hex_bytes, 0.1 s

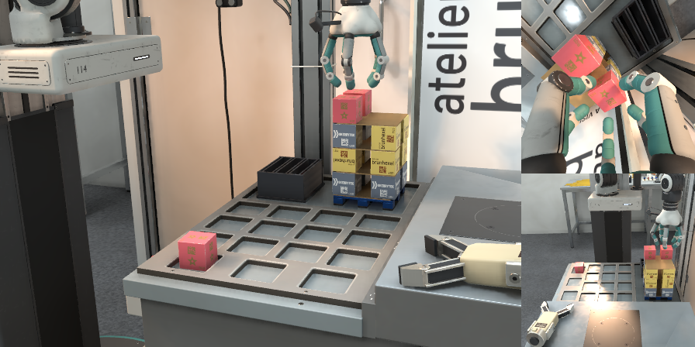R 190 202 1346, 1 100 -2, 40 1 91, 62, tips 0 -40 147, 36 -12 147, 23 32 147, -22 31 147, -37 -12 147. Base. Camera 446, -1 28 96, 100 4 0

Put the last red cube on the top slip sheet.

84871179080080080090A800800800800800800800800800800800800800800800800800800
